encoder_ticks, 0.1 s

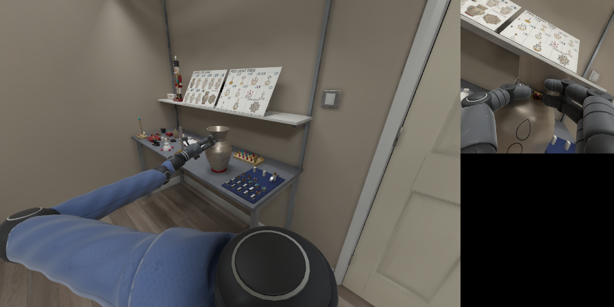R joints 81 -3 99 100 -21 19 -18, 488 -991 971, -40 -87 27, -79 48 38, 21, tips 0 -22 158, 15 20 160, -15 21 160. Torso joints 431. Base. Head -72 22. Camera 84 -93 1284, 28 -88 -38, -95 -31 0
2974,2019,3173,3185,1810,2268,1848,21,0,-22,158,15,20,160,-15,21,160,431,0,0,2048,1227,2302

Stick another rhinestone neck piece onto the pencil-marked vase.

2971,2019,3173,3181,1808,2281,1849,21,0,-23,159,15,20,160,-15,21,160,431,0,0,2048,1228,2302
